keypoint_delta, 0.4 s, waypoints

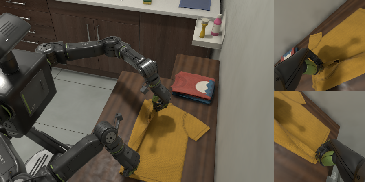R -36 884 492, -20 98 7, 94 21 -25, 0, tips 19 47 122, 23 60 126, 5 52 124, -12 49 122, -28 52 109. L 99 857 770, -22 97 6, -94 -23 26, 0, tips 15 -40 125, 21 -53 126, 6 -51 126, -12 -47 122, -27 -49 110. Base. Camera 933, 0 70 72, 100 -1 0

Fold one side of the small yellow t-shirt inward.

R507512498494498501494499501t503533478i496473487m500492495r500500500l500500500 L514531496495499502495500502t507455472i497527486m499513492r500499500l500500500 B500500500
